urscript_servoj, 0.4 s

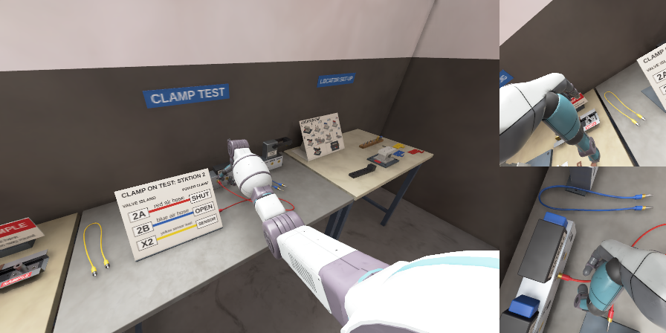R joints 56 13 1 58 15 -94 97, 890 -332 82, 30 64 -70, -4 -73 -69, 11, tips 25 36 134, 26 81 135, 9 55 93. L joints 85 78 -70 119 59 -63 47, 649 395 340, 15 0 -99, -99 0 -15, 85, tips 21 14 152, 21 -129 153, 8 -54 97. Torso joints 560. Base. Head -30 32. Camera 117 -45 702, 73 -42 -54, -50 -86 0
servoj([0.9827, 0.2310, 0.0095, 1.0143, 0.2596, -1.6468, 1.6891]) # right
rq_move(231) # right
set_thumb([0.025, 0.036, 0.134]) # right
set_index([0.026, 0.081, 0.135]) # right
set_middle([0.009, 0.055, 0.093]) # right
servoj([1.4751, 1.3588, -1.2226, 2.0708, 1.0286, -1.0930, 0.8116]) # left
rq_move(72) # left
set_thumb([0.021, 0.014, 0.152]) # left
set_index([0.021, -0.129, 0.153]) # left
set_middle([0.008, -0.054, 0.097]) # left
set_torso([0.560])
set_base([0.000, 0.000, 0.0000])
set_head([-0.5263, 0.5657])

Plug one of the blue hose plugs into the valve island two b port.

servoj([1.0120, 0.2402, -0.0110, 1.0086, 0.2560, -1.6698, 1.6511]) # right
set_thumb([0.025, 0.036, 0.133]) # right
servoj([1.4846, 1.3584, -1.2140, 2.0689, 1.0453, -1.1031, 0.7983]) # left
rq_move(89) # left
set_thumb([0.021, 0.010, 0.153]) # left
set_index([0.021, -0.118, 0.155]) # left
set_middle([0.009, -0.054, 0.093]) # left
set_base([0.000, 0.000, 0.0002])
